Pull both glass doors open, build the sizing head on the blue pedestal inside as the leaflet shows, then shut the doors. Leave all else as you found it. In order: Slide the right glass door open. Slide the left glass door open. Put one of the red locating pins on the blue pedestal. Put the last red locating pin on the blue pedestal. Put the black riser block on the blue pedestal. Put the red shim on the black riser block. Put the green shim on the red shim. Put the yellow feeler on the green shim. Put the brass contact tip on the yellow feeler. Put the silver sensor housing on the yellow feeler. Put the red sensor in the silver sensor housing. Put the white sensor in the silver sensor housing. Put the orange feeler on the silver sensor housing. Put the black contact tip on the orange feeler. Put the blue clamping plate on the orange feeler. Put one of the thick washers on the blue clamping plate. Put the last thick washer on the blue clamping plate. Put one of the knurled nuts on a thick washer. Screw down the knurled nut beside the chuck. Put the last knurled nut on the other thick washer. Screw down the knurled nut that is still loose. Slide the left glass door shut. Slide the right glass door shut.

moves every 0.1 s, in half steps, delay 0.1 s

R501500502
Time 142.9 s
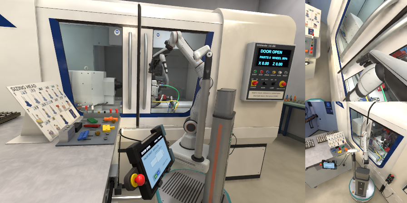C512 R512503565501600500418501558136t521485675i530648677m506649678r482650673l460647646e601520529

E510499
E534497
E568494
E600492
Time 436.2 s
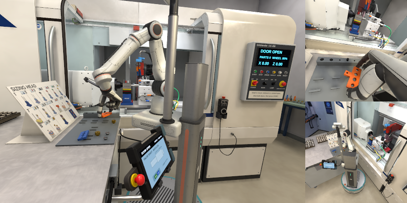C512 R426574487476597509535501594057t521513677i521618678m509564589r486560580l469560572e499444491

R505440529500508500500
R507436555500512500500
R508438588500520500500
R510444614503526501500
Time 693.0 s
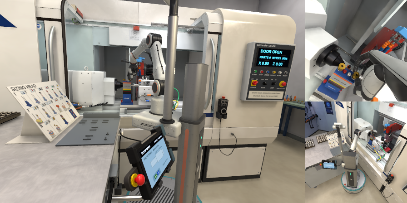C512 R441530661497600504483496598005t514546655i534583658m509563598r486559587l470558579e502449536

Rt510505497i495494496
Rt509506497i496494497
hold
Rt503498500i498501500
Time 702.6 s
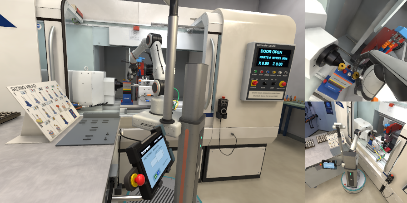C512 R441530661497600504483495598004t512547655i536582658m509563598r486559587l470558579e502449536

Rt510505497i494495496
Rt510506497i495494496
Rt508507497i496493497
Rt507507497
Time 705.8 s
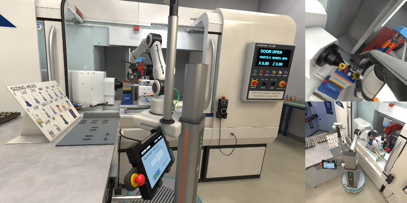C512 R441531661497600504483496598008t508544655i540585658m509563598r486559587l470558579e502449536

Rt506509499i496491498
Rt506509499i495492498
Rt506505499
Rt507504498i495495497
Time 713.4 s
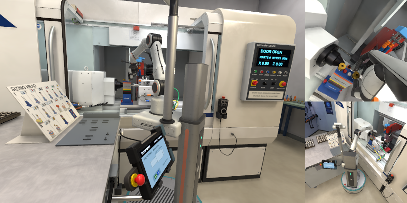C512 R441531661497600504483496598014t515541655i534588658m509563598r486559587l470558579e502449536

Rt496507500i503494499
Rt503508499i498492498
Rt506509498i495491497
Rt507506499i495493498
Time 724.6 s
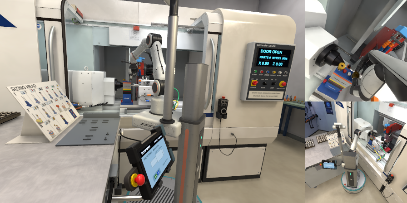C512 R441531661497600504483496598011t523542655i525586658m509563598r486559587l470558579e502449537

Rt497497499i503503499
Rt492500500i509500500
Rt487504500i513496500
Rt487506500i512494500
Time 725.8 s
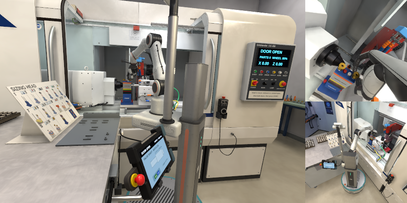C512 R441531661497600504483495598002t511548655i537581658m509563598r486559587l470558579e502449537

Rt510504497i493495496
Rt510505497i493495496
Rt510506497i495494496
Rt509507497i497493497
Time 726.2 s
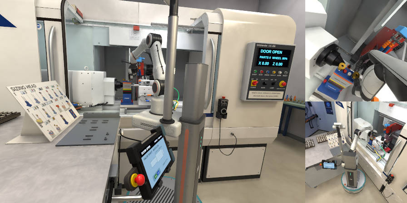C512 R441531661497600504483496598008t518544655i529585658m509563598r486559587l470558579e502449537

Ri498493497
Rt502498500i498502500
Rt501495500i500505500
Rt499496500i502504500
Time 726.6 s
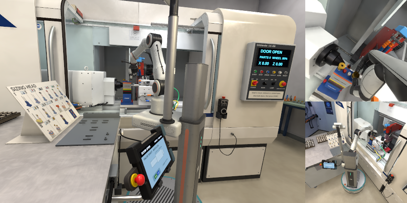C512 R441531661497600504483496598011t523542655i525587658m509563598r486559587l470558579e502449537

Rt494498500i506501500
Rt488503500i511497500
Rt486506500i513494500
Rt491507499i509494499
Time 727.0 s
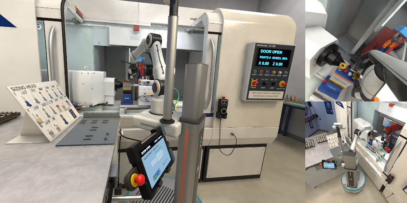C512 R441531661497600504483496598013t514541655i535588658m509563598r486559587l470558579e502449537

Rt498507500i502493499
Rt504508499i497492498
Rt506509498i494491497
Rt506506499i495494498
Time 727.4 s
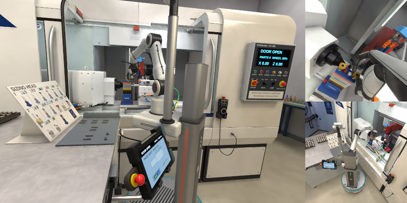C512 R441531661497600504483496598001t509549655i539580657m509563598r486559587l470558579e502449537

Rt506505498
Rt508504498i496495497
Rt509504498i495495497
Rt509504497i493496496
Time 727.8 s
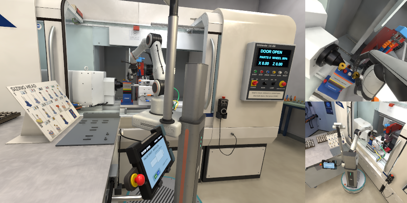C512 R441531661497600504483495598004t512547655i536581658m509563598r486559587l470558579e502449537

Rt509505497i493495496
Rt509506497i494494496
Rt509506497i496494497
hold
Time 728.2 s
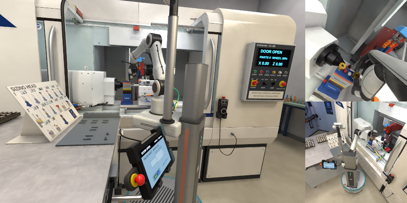C512 R441531661497600504483496598009t519544655i528585658m509563598r486559587l470558579e502449537

Rt503499500i498501500
Rt501496500i499504500
Rt500496500i500504500
Rt496497499i504502499
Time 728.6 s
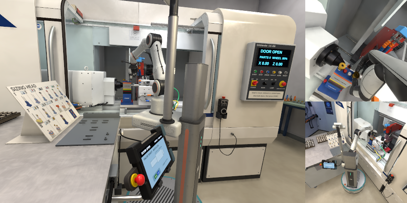C512 R441531661497600504483496598013t523541655i525588658m509563598r486559587l470558579e502449537

Rt491501500i510499500
Rt486504500i513496500
Rt488506500i512494500
Rt495507499i505494499
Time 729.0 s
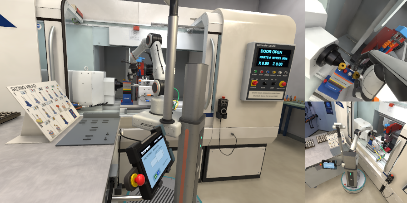C512 R441531661497600504483496598011t511542655i538586658m509563598r486559587l470558579e502449537

Rt502508499i498492498
Rt506509498i494491497
Rt507506499
hold
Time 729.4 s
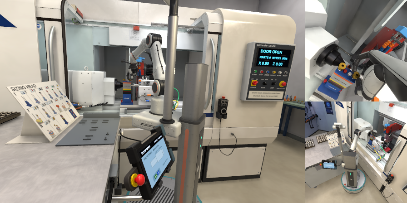C512 R441531661497600504483496598002t510548655i539580657m509563598r486559587l470558579e502449537

Rt507505498i495494497
Rt508504498i494495497
Rt509504498i494495497
Rt510505498i494495497
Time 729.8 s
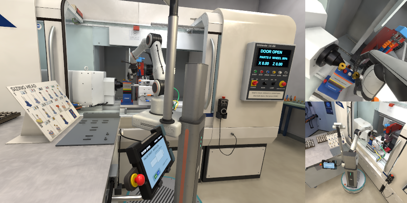C512 R441531661497600504483495598005t513546655i535582658m509563598r486559587l470558579e502449537

Rt510506497i494494496
Rt509506497i494494496
Rt507507497
Rt503499500i497500500
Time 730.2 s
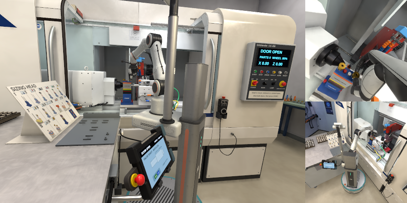C512 R441531661497600504483496598009t521544655i526585658m509563598r486559587l470558579e502449537

Rt501497500i499502500
Rt501495500i500504500
Rt499497499i503503499
Rt493499500i508501500
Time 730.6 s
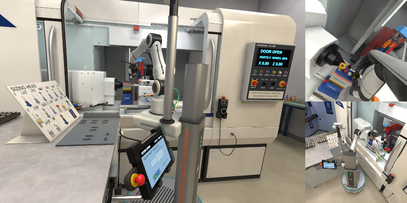C512 R441531661497600504483496598015t523540655i525589658m509563598r486559587l470558579e502449537

Rt487503500i512497500
Rt486506500i512494500
Rt491507500i507494500
Rt499508500i501493499
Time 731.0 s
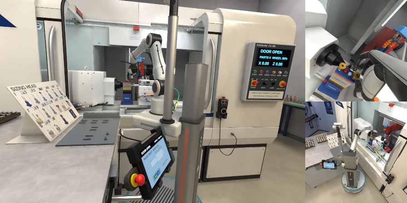C512 R441531661497600504483496598009t509543655i539585658m509563598r486559587l470558579e502449537

Rt505509499i496492498
Rt507509498i495491497
Rt506505498i495494497
Rt507504498
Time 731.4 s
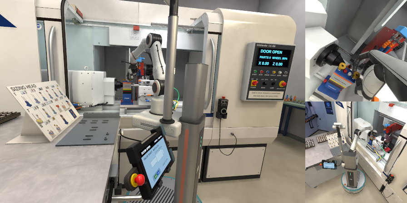C512 R441531661497600504483496598001t510549655i538580658m509563598r486559587l470558579e502449537

Rt508504498i495495497
Rt509504498i495495497
Rt510504497i494495496
Rt510505497i494495496
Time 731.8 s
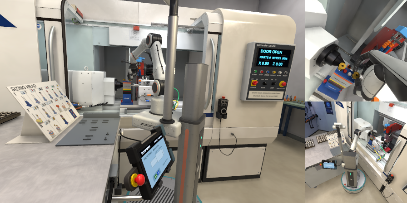C512 R441531661497600504483496598005t513546656i534583658m509563598r486559587l470558579e502449537

Rt510506497i494494496
Rt509507497i495494497
hold
Rt503499500i499501500
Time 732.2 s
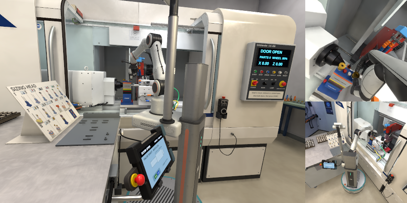C512 R441531661497600504483496598010t522543655i526585658m509563598r486559587l470558579e502449537

Rt501496500i500504500
Rt500496499i501504499
Rt495498499i505502499
Rt489501500i510498500
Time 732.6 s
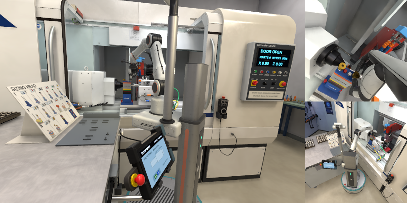C512 R441531661497600504483496598015t523539655i526589657m509563598r486559587l470558579e502449537

Rt486505500i513495500
Rt489507500i510494500
Rt496507499i504494499
Rt503508499i498492498
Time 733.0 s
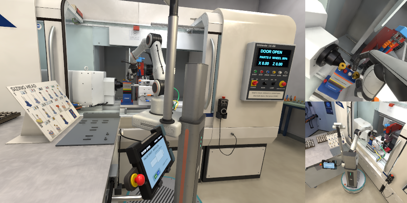C512 R441531661497600504483496598007t508545655i540584657m509563598r486559587l470558579e502449537

Rt506509499i494491498
Rt507506499
hold
Rt507504498i496495497
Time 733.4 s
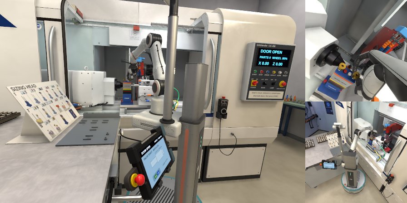C512 R441531661497600504483495598002t510549655i538580658m509563598r486559587l470558579e502449537

Rt508504498i495495496
Rt509504498i494496497
Rt510504497i494495496
R501500497t510505497i494495496
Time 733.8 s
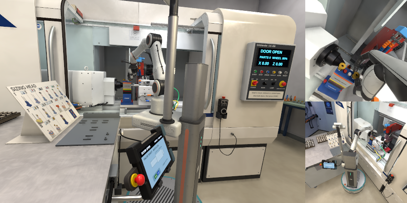C512 R441531661497600504483495598005t514546655i534583658m509563598r486559587l470558579e502449537

Rt510506497i495494496
Ri496494497
Rt503499500i497500500
Rt502497500i499503500
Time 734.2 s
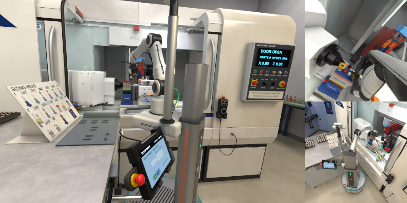C512 R441531661497600504483496598010t522543655i525585657m509563598r486559587l470558579e502449537

Rt501496500i500504500
Rt498497500i504503500
Rt491500500i508500500
Rt487504500i513496500
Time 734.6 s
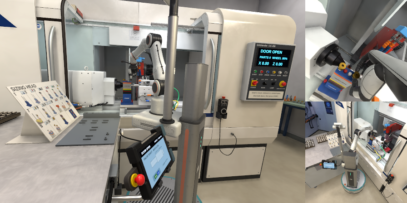C512 R441531661497600504483496598016t522539655i528589658m509563598r486559587l470558579e502449537

Rt487506500i512494500
Rt493506500i506494500
Rt500507499i499493498
Rt505509498i495491497
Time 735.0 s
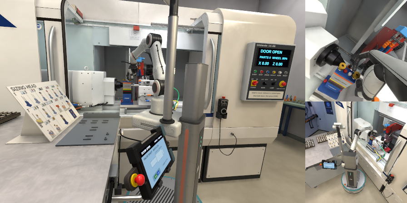C512 R441531661497600504483496598006t507546655i540583658m509563598r486559587l470558579e502449537

Rt506509498i495492497
Rt507506499i496494498
Rt507505498i495495497
Rt508504498i495495497
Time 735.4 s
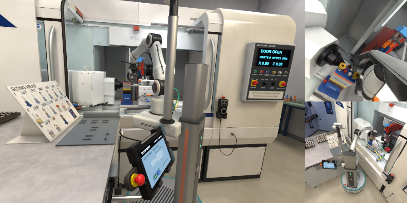C512 R441531661497600504483495598002t510548655i538581658m509563598r486559587l470558579e501449537

Rt509504498i494495497
Rt510504497i494495496
Rt511505497i494495496
Rt510506497i495494496
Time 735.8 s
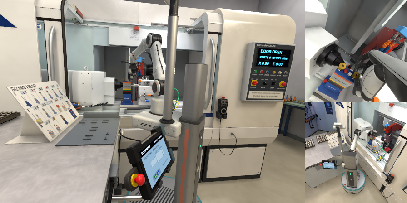C512 R441531661497600504483496598007t516545655i531584658m509563598r486559587l470558579e502449537

R503498496t509507497i496493497
Ri498493497
Rt503498500i498502500
Rt502495500i500505500
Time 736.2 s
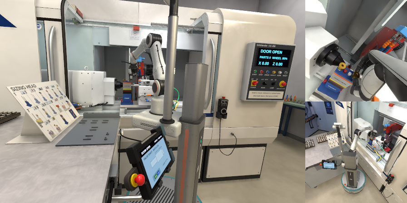C512 R441531661497600504483496598009t522543655i525585658m509563598r486559587l470558579e502449537

Rt500496500i501504500
Rt494498500i506501500
Rt488502500i511497500
Rt486505500i513494500
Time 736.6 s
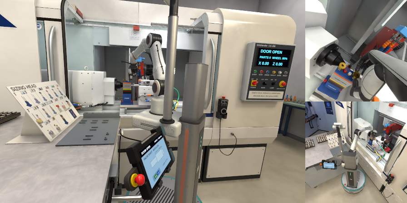C512 R441531661497600504483496598015t519539655i529589658m509563598r486559587l470558579e502449537

Rt490507500i509494499
Rt498507500i503494499
Rt504509499i497492498
Rt507509498i495491497
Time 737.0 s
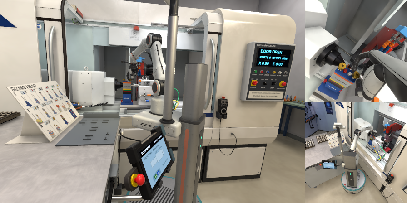C512 R441531661497600504483496598004t508547655i540581657m509563598r486559587l470558579e502449537

Rt506505499
Ri496494497
Rt506504498i495495497
Rt506504498
Rt507504498
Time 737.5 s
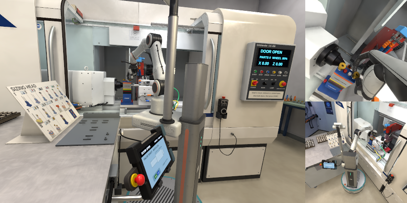C512 R441531661497600504483496598002t510549655i537581658m509563598r486559587l470558579e502449537

Ri496495497
Rt508504498
Ri496495497
hold
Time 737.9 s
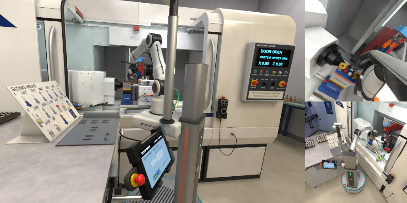C512 R441531661497600504483496598004t512547655i535582658m509563598r486559587l470558579e502449537

Rt505505498
Rt502500499i500499498
Rt500495500i502503499
Rt500495500i502504500
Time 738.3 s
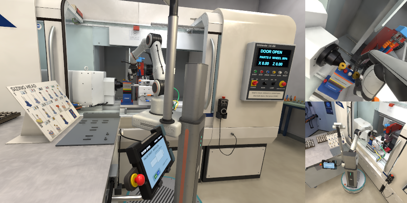C512 R441531661497600504483496598006t513546655i534584658m509563598r486559587l470558579e502449537

Rt503495500i499504500
Rt506496500i494504500
Rt509497500i492503500
Rt501500500i499500500
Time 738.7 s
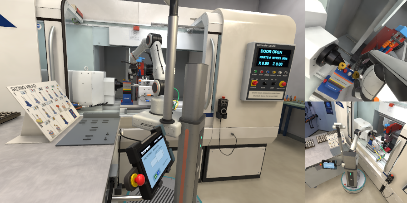C512 R441531661497600504483496598014t516540655i533588657m509563598r486559587l470558579e502449537

Rt500501500i500501500m500500502r500500501
Rt504502500i496503499m500499507r500500503l500499502
Rt506501500
Rt505505500i497495499r500498505l501498505
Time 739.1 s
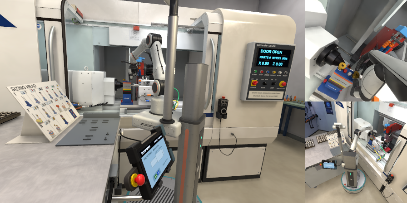C512 R441531661497600504483496598015t522540655i527591657m509562603r486559589l469557581e502449537

Rt501506500i499495500
Ri500495500
Rt500499500i500499500
Rt501505497i501494497m500500498r500501498l500500498
Rt502511495i502489495m500499495r500500496l500500496
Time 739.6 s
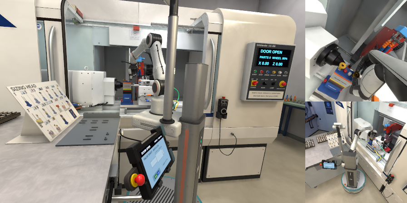C512 R441531661497600504483495598010t524543655i525588657m509562605r486557593l470555585e502449536

Rt502515494i503486493r500500496l501500496
Rm500500495r500500496l501501496
R501498497500504500500t501515494i502486494m500500495r500500496l501501496
R501498497500514500500r500500496
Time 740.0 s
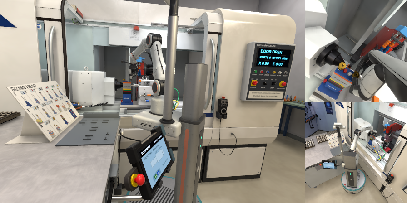C512 R441532661497600504483496598008t524544654i526586656m509561601r486557589l470556581e502449537

R501498497500526500500t502515494m500500496r499501496l500501497
R501498497500532500500m500500496r499501496l500501497
R501498497500532500500
R501498497499532498500m500501496r500501497l500501497
